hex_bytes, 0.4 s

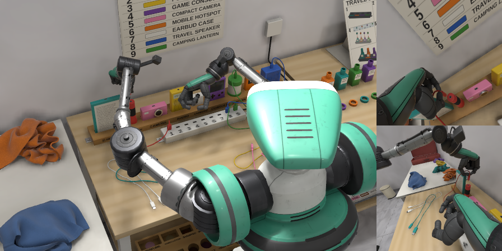R 25 1152 1338, -6 70 -71, -100 1 9, 10, tips 17 30 107, 18 65 108, 6 44 74, -10 40 66, -22 39 60. L -206 1147 1450, 2 100 8, 40 6 -91, 0, tips 17 -37 106, 19 -53 109, 6 -45 63, -10 -43 56, -22 -41 51. Base. Camera 1324, 0 67 74, 100 -1 0

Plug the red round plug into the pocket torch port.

800800800800800800E5980080080080080080080080080080080080080080080080680289483082C804FFF800800800800800800800800800800800800800800800800800800
